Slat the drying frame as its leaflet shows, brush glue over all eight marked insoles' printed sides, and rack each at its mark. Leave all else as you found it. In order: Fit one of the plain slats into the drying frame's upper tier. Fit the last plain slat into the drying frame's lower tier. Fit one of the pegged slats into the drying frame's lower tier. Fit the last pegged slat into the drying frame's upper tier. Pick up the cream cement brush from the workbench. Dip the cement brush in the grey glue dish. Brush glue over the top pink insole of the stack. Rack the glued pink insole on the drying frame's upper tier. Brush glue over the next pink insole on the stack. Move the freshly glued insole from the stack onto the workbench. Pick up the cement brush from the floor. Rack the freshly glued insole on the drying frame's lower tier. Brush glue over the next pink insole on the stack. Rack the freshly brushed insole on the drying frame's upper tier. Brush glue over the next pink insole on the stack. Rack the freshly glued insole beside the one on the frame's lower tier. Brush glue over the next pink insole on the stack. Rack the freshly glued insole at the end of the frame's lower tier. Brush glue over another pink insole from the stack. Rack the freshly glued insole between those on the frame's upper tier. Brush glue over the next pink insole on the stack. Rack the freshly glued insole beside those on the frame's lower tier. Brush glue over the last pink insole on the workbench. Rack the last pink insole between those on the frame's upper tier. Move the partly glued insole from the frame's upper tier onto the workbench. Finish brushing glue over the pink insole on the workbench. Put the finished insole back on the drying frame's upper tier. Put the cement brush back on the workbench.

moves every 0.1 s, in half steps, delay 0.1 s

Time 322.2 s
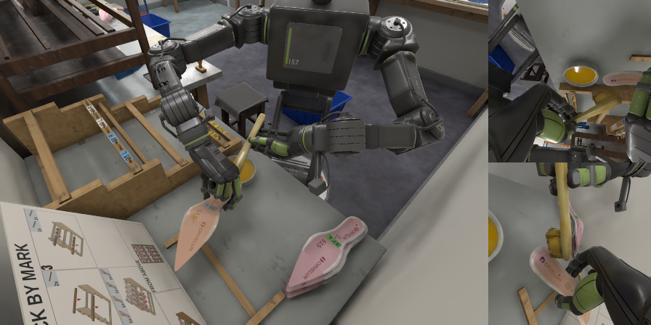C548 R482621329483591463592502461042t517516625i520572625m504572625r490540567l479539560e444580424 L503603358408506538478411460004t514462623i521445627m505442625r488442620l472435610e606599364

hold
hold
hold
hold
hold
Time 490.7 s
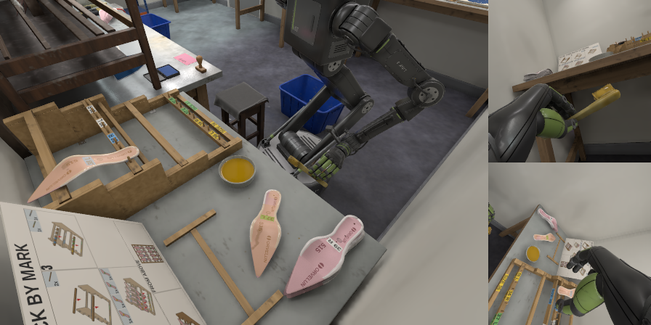C548 R487535435461590483543502410059t513510625i521584626m504585626r490540566l479539560e498527528 L560676398424553462525578558003t516458624i521440627m504440626r487441623l472435610e653615429

L427436511471518515500
L431436512471518515500
L434436514470518513500
L440436517470516513500
L445438521470516513500
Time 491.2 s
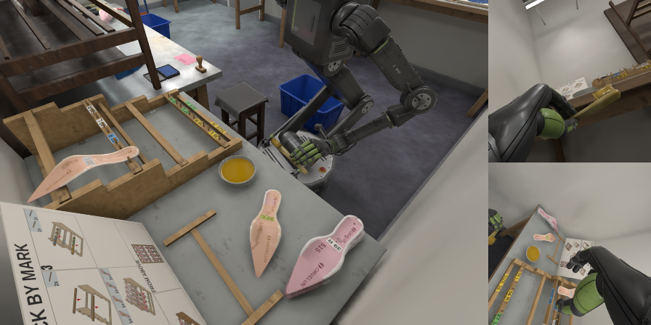C548 R487535434461590483543502410059t513510625i521584626m504585626r490540566l479539560e498527528 L541658401412532463521593530003t515458624i521440627m504440626r487441623l472435610e646619424

L449438525468516515500
L454438526470516516500
L457438528470516516500
L461440530468514515500e474502475
L465440534468514515500
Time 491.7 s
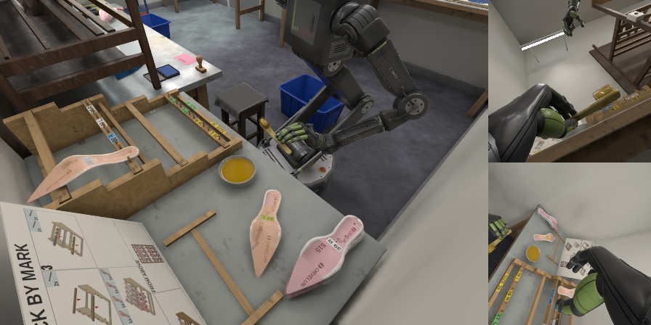C548 R487535434461590483543502410059t513510625i521584626m504585626r490540566l479539560e498527527 L528641408405509470510600498003t515458624i521440627m504440626r487441623l472435610e639621419

L468438536470514516500
L471440536470512516500
L471440536470512516500
L474442536470514516500
L478448534471512515500
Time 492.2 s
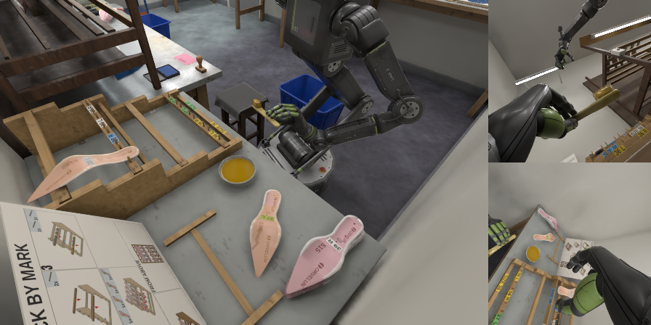C548 R487535434461590483543502410059t513510625i521584626m504585626r490540566l479539560e498527527 L520624418402487483493595470003t515458624i521440627m504440626r487441623l472435610e632621414

L487466524481508510500
hold
hold
hold
hold
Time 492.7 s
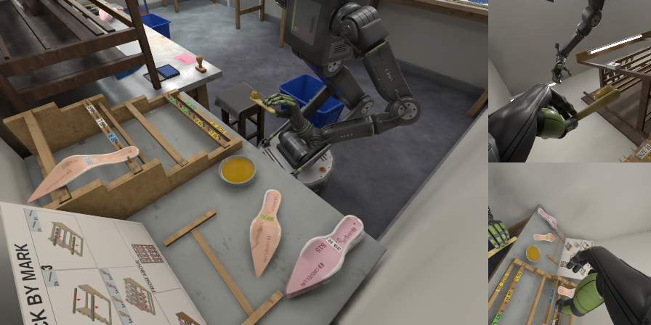C548 R487535434461590483543502410059t513510625i521584626m504585626r490540566l479539560e498527527 L518620421402482487488592462003t515458624i521440627m504440626r487441623l472435610e630621412

hold
L499498504
hold
hold
hold
